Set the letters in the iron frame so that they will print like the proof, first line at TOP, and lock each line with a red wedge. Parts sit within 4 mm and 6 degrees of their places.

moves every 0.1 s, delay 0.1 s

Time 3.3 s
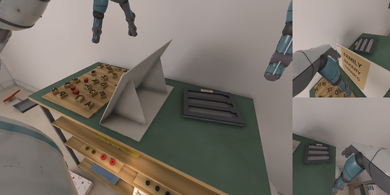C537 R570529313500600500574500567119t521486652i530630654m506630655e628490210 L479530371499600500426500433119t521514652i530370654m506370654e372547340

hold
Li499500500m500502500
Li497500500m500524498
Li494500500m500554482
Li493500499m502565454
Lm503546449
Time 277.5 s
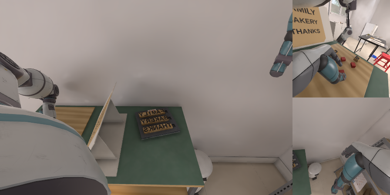C537 R585534326500600500574500568119t521486652i530630654m506630655e638525232 L350659373462570440416502554016t521468653i523417655m509445586e380552348

Lm500501505
L500499500i500499500
L500493498501500499500
L499486494504501497500m499499502
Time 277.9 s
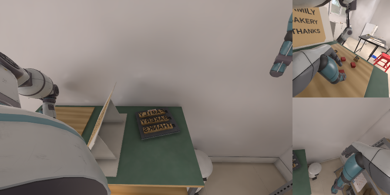C537 R585534326500600500574500568119t521486652i530630654m506630655e638525231 L350659372462570439416502554016t521468653i523416655m509447591e380552347

L496485483512504492500
L494487472520506485500e467439460
L492490462526508479500e466432450
L491492457530509475500
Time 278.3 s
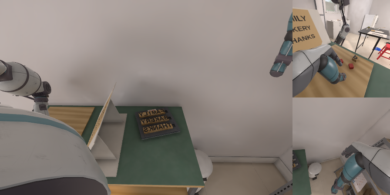C537 R585534326500600500574500568119t521486652i530630654m506630655e638525231 L348654365469585457420502560017t521468653i523415655m508446593e371537337

L491496459528509475500
L491500464523508477500
L494506476516505483500
L496509487508503490500e487503477
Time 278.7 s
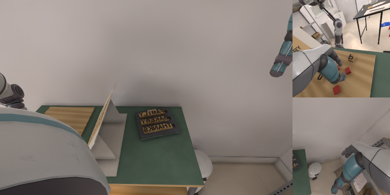C537 R585534326500600500574500568119t521486652i530630654m506630655e638525232 L346654352496600492429503570017t521468653i523415655m508446593e359517316

L499508496503501496500
hold
hold
hold
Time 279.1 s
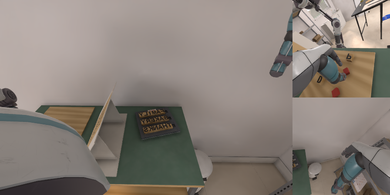C537 R585534326500600500574500568119t521486652i530630654m506630655e638525231 L346657349502600497430503571017t521468653i523415655m508446593e356518308

hold
L497502498
L495505496499499500500
L496510496
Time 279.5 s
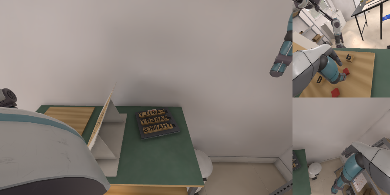C537 R585534326500600500574500568119t521486652i530630654m506630655e638525231 L346657349501600497430503571017t521468653i523415655m508446593e356518309

L498514499t500498500i500503500
L500515500t500495500i500506500
L501512501
L500507500t500496500i501505500
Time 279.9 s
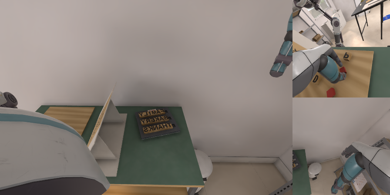C537 R585534326500600500574500568119t521486652i530630654m506630655e638525231 L345662348502600496429504571012t521465653i523419655m508446593e356522311

Lt500499499i500503499
Lt501492498i502510497m500500498
Lt501485496i502515495m501501496
Lt502482495i503517495
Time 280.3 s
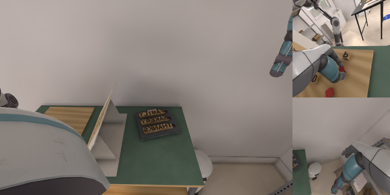C537 R585534326500600500574500568119t521486652i530630654m506630655e638525231 L345663348502600496429504571008t521463653i524423654m508446592e356523312

Lt502482495i503517495m500500496
Lm500500496
L500495500t502484496i502516495m500500496
L500487500t502485496i501514496m500500496
